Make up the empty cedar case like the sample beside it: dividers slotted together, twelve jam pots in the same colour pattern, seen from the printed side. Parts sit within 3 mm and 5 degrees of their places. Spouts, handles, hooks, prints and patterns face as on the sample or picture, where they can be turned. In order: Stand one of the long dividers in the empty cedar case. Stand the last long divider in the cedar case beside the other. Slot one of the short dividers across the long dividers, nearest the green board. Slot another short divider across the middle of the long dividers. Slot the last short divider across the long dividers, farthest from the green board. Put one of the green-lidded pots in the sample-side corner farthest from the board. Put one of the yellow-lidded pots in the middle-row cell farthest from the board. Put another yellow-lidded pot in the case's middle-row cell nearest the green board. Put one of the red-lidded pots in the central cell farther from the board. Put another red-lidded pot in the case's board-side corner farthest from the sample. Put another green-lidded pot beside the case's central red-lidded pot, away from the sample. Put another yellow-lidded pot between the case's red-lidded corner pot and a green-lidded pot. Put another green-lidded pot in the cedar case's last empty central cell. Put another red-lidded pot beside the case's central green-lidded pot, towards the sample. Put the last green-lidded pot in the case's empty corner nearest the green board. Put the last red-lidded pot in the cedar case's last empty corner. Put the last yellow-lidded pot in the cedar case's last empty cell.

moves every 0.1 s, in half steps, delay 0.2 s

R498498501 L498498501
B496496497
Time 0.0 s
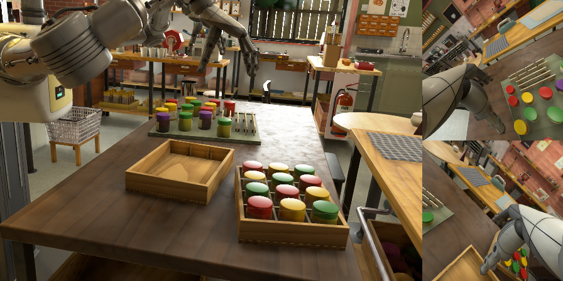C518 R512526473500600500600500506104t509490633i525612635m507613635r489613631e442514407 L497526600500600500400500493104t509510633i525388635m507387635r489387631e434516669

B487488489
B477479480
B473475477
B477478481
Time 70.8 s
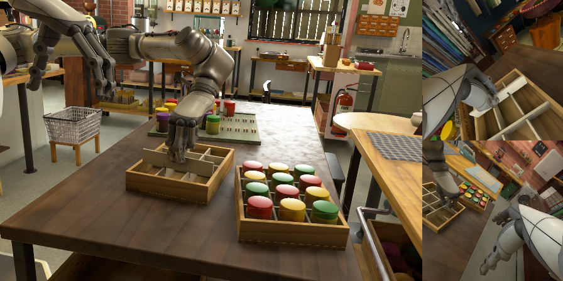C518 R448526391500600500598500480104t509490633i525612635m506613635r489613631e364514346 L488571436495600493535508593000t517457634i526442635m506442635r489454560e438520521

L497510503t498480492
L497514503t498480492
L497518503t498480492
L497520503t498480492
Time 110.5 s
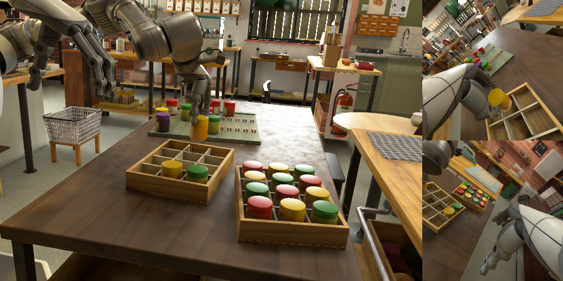C518 R448526391500600500598500480104t509490633i525612635m506613635r489613631e364514346 L497556471500600500477500403036t514478634i526424636m506426635r489453560e431496512

L498498507t501483496
L498498507t501483496
Lt501483496
Lt501483497
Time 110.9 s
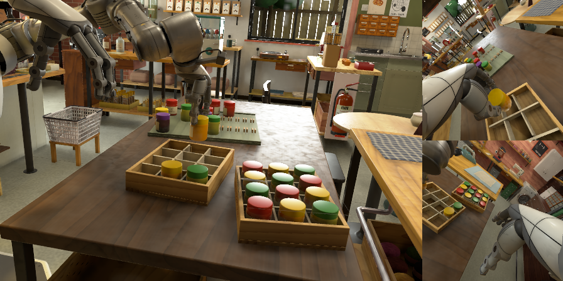C518 R448526391500600500598500480104t509490633i525612635m506613635r489613631e364514346 L497557472500600500477500403036t514478634i526424635m506427635r489453560e431496513

Lt501483497
Lt501483497
L497504505t501482497
L497512505t501482497
L495522506499500498500t501482497
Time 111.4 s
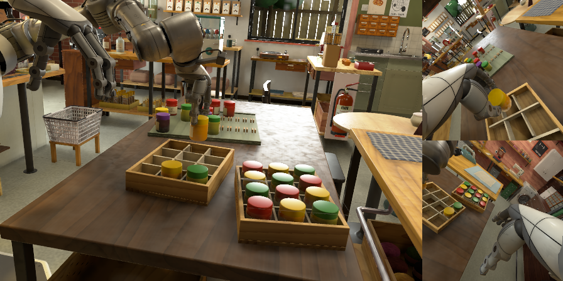C518 R448526391500600500598500480104t509490633i525612635m506613635r489613631e364514346 L497557472500600500477500403036t514478634i526425635m506427635r489453560e431495513

L495530504t501482496
L495536504t500482496m500505499
L495538504t500483496
L497538503t500483496
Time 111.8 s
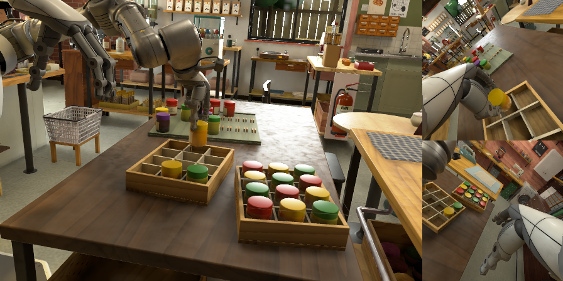C518 R448526391500600500598500480104t509490633i525612635m506613635r489613631e364514346 L497561472501600500477501403036t514478634i526425635m506427635r489453560e432497514

L497538503t500483496
L497528503t500483496
L499516502t500483496
L499506502t500483496
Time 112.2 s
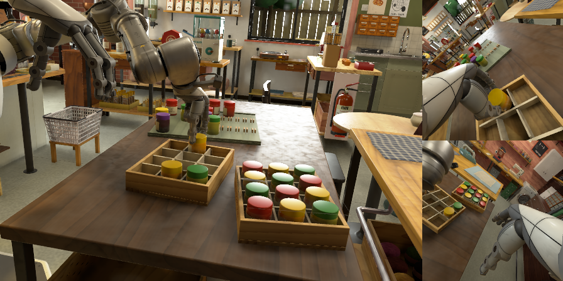C518 R448526391500600500598500480104t509490633i525612635m506613635r489613631e364514346 L496570472500600500477500403036t514478634i526424635m506426635r489453560e433502514

Lt500483496
L497498503t500483496
Lt500483496
Lt500486497i499509498m500505498
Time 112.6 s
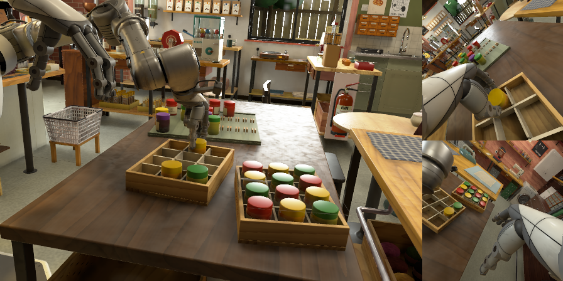C518 R448526391500600500598500480104t509490633i525612635m506613635r489613631e364514346 L496573472501600500477500403036t514478634i526424635m506426635r489453560e434503514

Lt500495499i500503499m500502499
Lt500501500i500499500m500499500
hold
Li500499500m500499500
Lt500501500i500499500m500499500
Lt500502500i500497500m500497500
Lt499506500i500494500m500492500r500501503
Lt499505500i500494500m500491500r500501505
Lt500502500r500501506
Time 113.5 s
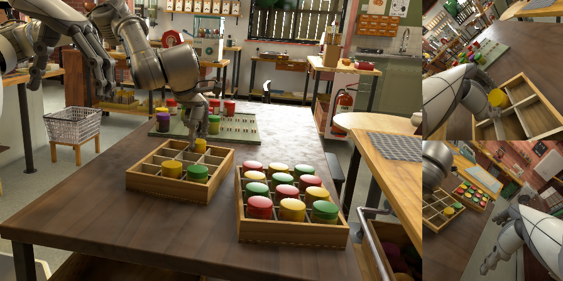C518 R448526391500600500598500480104t509490633i525612635m506613635r489613631e364514346 L496573472500600500477500403042t513481634i526422635m506424635r489453560e434503514

Lt500499500r500501506
Lt500498500r500501505
Lr500502504
L497488503
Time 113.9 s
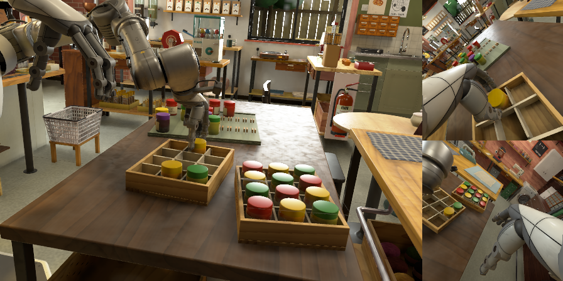C518 R448526391500600500598500480104t509490633i525612635m506613635r489613631e364514346 L496573472500600500477500403053t513484634i526416635m506415635r489455567e434503514

L497476503
L495466510r500500501e496484499
L494462521e497474509
L490470543499498498500
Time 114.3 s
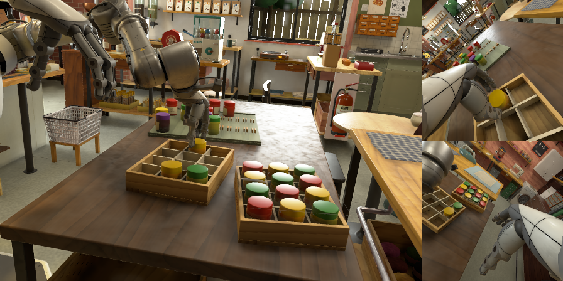C518 R448526391500600500598500480104t509490633i525612635m506613635r489613631e364514346 L496571472500600500477500403051t513483634i526416635m506415635r489457571e434502515

L483488563
L480496587500498500500
L476498603501496502500
L473498612501494502500e501470600
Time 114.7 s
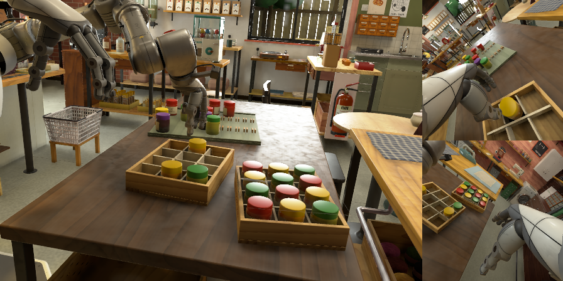C518 R448526391500600500598500480104t509490633i525612635m506613635r489613631e364514346 L494565480502600500478501403051t513483634i526416635m506415635r489456571e434494524

L472498615e494472600
L472498615501494502500e490478599
L474498616501492502500e487484596
L474498616501492502500e482488595
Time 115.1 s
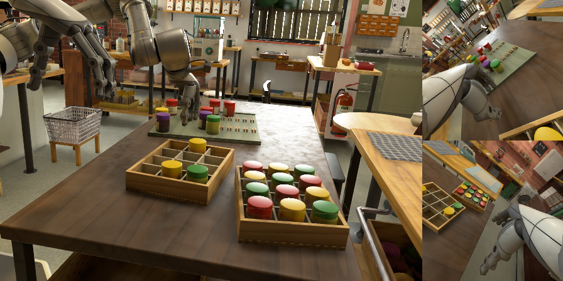C518 R448526391500600500598500480104t509490633i525612635m506613635r489613631e364514346 L489565502502600500480500402051t513483634i526416635m506415635r489456571e434487546

L474500616501494502500e477492592
L472500617501492502500e473494592
L474498614501492502500e470498588
L474498614501492502500e466500587
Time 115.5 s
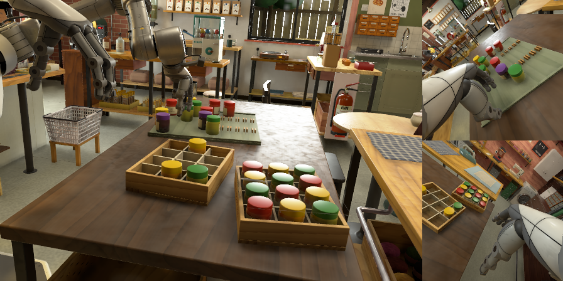C518 R448526391500600500598500480104t509490633i525612635m506613635r489613631e364514346 L483565527501600500485500401051t513483634i526416635m506415635r489456571e429483568

L473498612501494502500e461504585
L471498613500494500500e456506584
L474498614502494499500e453508581
L474500614502494499500e450512577
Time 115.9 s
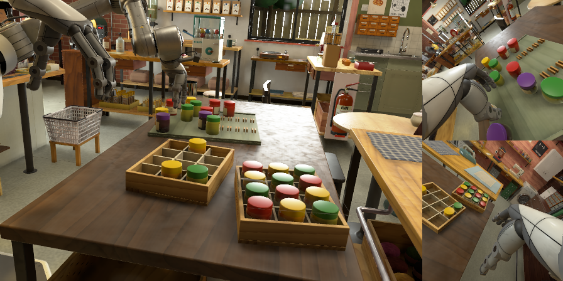C518 R448526391500600500598500480104t509490633i525612635m506613635r489613631e364514346 L477565551500600500490500400051t513483634i526416635m506415635r489456571e420482588

L472500610501496502500e446516572
L475500599501496502500e450516563
L479498583e457514550
L484498559
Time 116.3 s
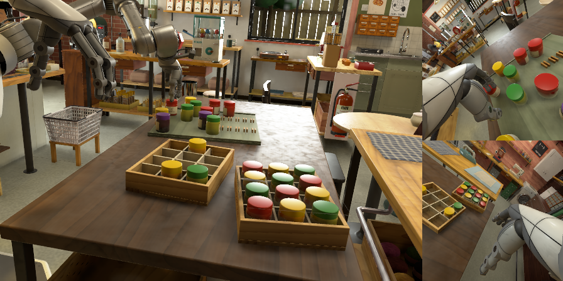C518 R448526391500600500598500480104t509490633i525612635m506613635r489613631e364514346 L471565575500600500494500400051t513483634i526416635m506415635r489456571e407484606

L490498536
L494498516
hold
hold
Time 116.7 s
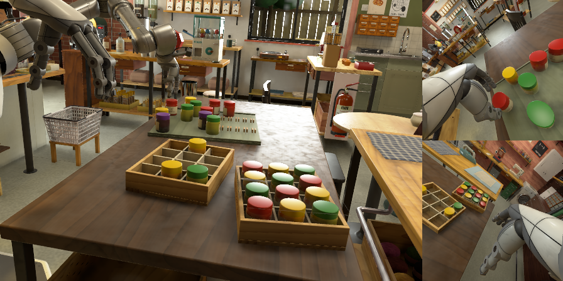C518 R448526391500600500598500480104t509490633i525612635m506613635r489613631e364514346 L468565589500600500495500400051t513483634i526416635m506415635r489456571e399487615

hold
hold
L499498498
L499498496
hold
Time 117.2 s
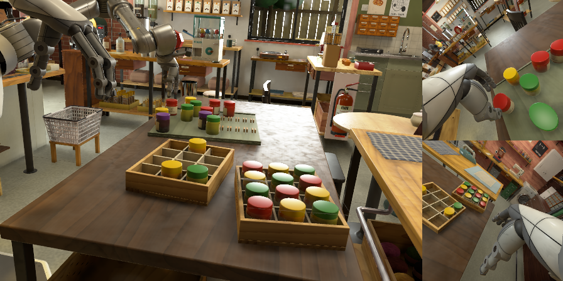C518 R448526391500600500598500480104t509490633i525612635m506613635r489613631e364514346 L468565589500600500495500400051t513483634i526416635m506415635r489456571e399487615

hold
hold
L496504501
L496514501
L496524501
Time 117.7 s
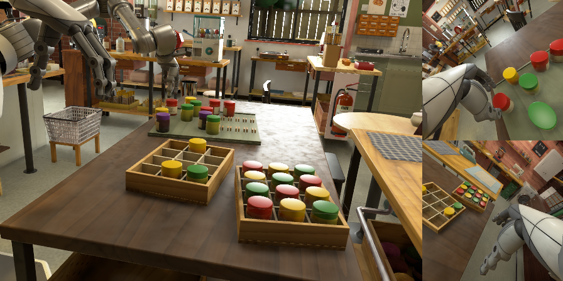C518 R448526391500600500598500480104t509490633i525612635m506613635r489613631e364514346 L468565589500600500495500400051t513483634i526416635m506415635r489456571e399487615

L496528501
L496524501
L496518501
hold
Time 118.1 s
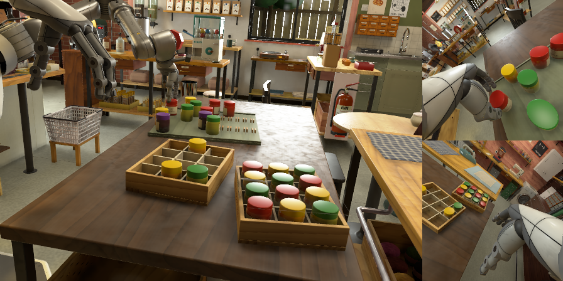C518 R448526391500600500598500480104t509490633i525612635m506613635r489613631e364514346 L467571589500600500495500400051t513483634i526416635m506415635r489456571e400489615

hold
hold
Lt501497500i500504500m500503500
Lt501495500i500505500m500505500
Li500505500
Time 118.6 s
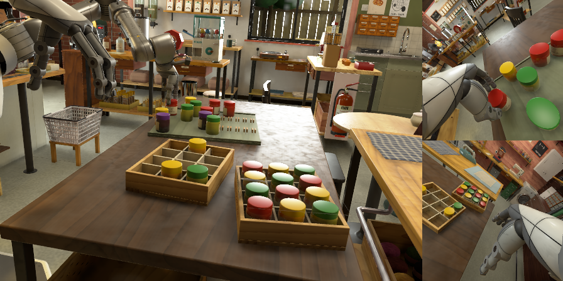C518 R448526391500600500598500480104t509490633i525612635m506613635r489613631e364514346 L467573589500600500495500400051t513483634i526416635m506415635r489456571e401489615

Lt501496500i500505500m500505500
Lt501496500i500505500m500505500
Lt500501500i500502500m500505500
Li499500500m500505500
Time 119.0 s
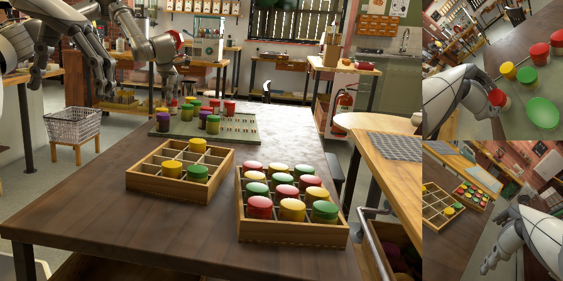C518 R448526391500600500598500480104t509490633i525612635m506613635r489613631e364514346 L467573589500600500495500400041t514479634i526422636m506422635r489456571e401489615

Lm500502500
Lt501492499i499504499m500501499r500500499
Lt501485498i500507499m500503499r500500497
L498494501t501490499i500505499m500502499
L498482501t501490499i500506499m500503499r500500497
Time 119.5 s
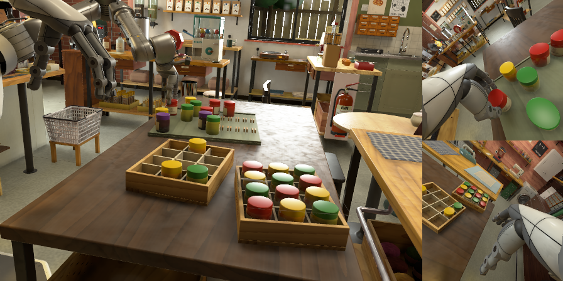C518 R448526391500600500598500480104t509490633i525612635m506613635r489613631e364514346 L467572589500600500495500400040t514480634i525423635m506425635r489456571e401489615

L499462496500502500500t501489498m500505498r500500497
L498438488500506500500t501488498i499507499r500500497e492478494
L500428473500516500500t501487497i499508498m500505498r500500497e491474492
L503430453500528500500t501485497i498509498m500506498r500499497e498476488
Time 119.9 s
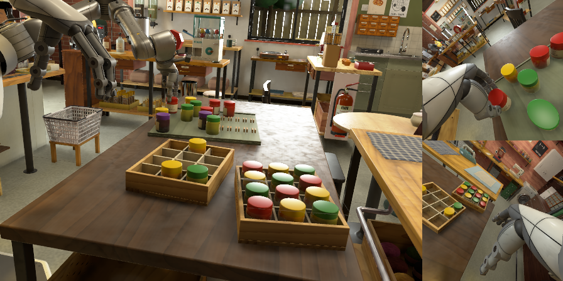C518 R448526391500600500598500480104t509490633i525612635m506613635r489613631e364514346 L467569589500600500495500400037t514478634i526423636m506425635r489456567e400488615

L507448433500536500500t501484497m500507498r500499497e510478478
L512468413500538500500t501483496i499510498r500499497
L512486400500538500500t501483496
L512494394500540500500t501483496r500499498
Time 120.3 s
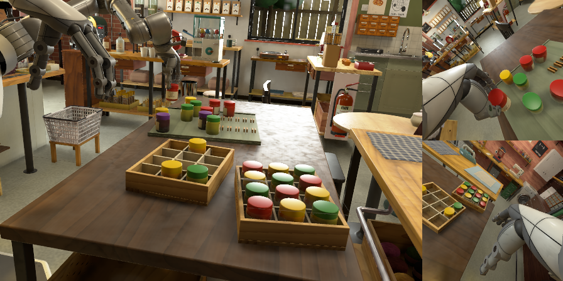C518 R448526391500600500598500480104t509490633i525612635m506613635r489613631e364514346 L469556580500600500476500403037t514477634i525423635m507425635r489455563e399483613

L512498392500540500500t501484497e542484446
L511498390499540498500t501484497i498510498r500499499e541484442
L513496390498540499500t501484497e539488442
L514498392498540501500t501483497e539492442
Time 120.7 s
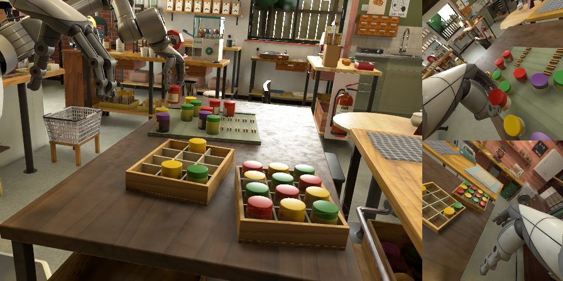C518 R448526391500600500598500480104t509490633i525612635m506613635r489613631e364514346 L472554557499600501450501414036t514477634i526423635m507425635r489454561e407480604

L514498394498538501500t501483496e539496440
L512498394498538499500t501483496e537498441
L512498392498540499500t501483496e535500442
L512498392498540499500t501483497e534502438
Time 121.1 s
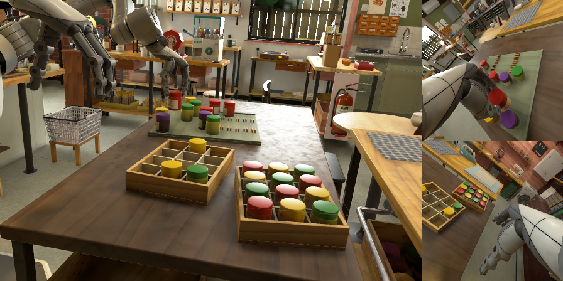C518 R448526391500600500598500480104t509490633i525612635m506613635r489613631e364514346 L476554534499600501427500432037t514477634i526424636m507426635r489454560e415477591

L514498394498540499500t501483497e532506438
L514498394498540499500t501483497e530508439
L514498394498540499500t501483496e529512437
L514498394498538501500t501483496e527512436
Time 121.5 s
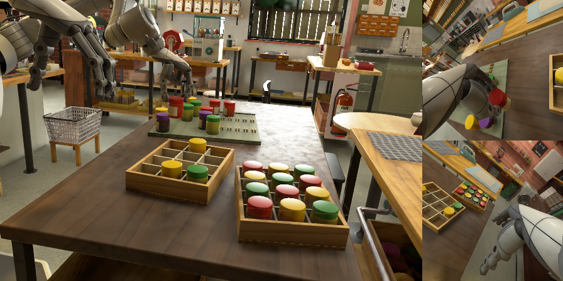C518 R448526391500600500598500480104t509490633i525612635m506613635r489613631e364514346 L479554511500600501410500456036t514477634i526423636m507426635r489454560e422477579

L514498394498538501500t501483496e527516436
L514496394498540499500t501483496e525518436
L512498394498540499500t501484496e522520435
L514496394498540499500t501484496e520522434
